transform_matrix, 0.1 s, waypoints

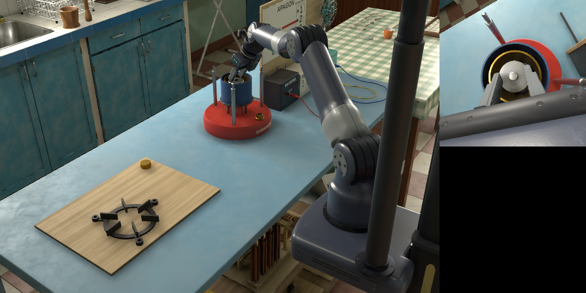R 708 -377 209, 53 -10 -84, -19 -98 0, 40. Base. Camera -332 1063 970, 53 -67 -51, -80 -60 -4
matrix: 0.830 -0.185 0.526 0.708 -0.156 -0.983 -0.099 -0.377 0.536 0.000 -0.844 0.209; gripper: 0.040
base: 0.000 0.000 0.000

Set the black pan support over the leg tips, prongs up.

matrix: 0.828 -0.185 0.529 0.688 -0.160 -0.983 -0.093 -0.366 0.537 -0.007 -0.843 0.253
base: 0.001 0.000 0.000
